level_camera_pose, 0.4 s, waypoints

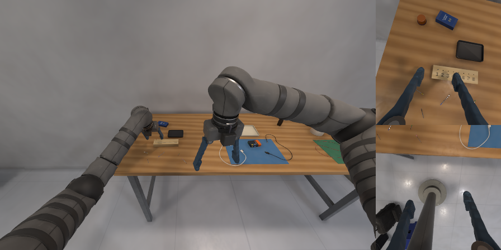R 95 370 298, 0 100 0, 98 0 22, 124. L -205 558 640, 2 89 46, 100 -2 0, 73. Camera 642, 0 59 81, 100 0 0
R524592324500600500598500522124 L449640410502589546600498500073

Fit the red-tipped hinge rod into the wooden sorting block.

L449627401501589545600498500080
